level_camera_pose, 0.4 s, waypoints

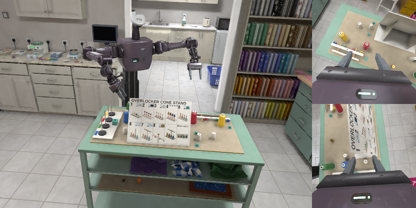R -195 695 1421, 53 85 -4, -8 0 -100, 51. L 344 648 1715, 11 82 -56, -98 0 -20, 71. Base. Camera 1808, 2 46 89, 100 -4 0
R451674605553585496492500400051 L586662679511582444402500480071 B500500500

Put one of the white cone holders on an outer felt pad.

R452709605
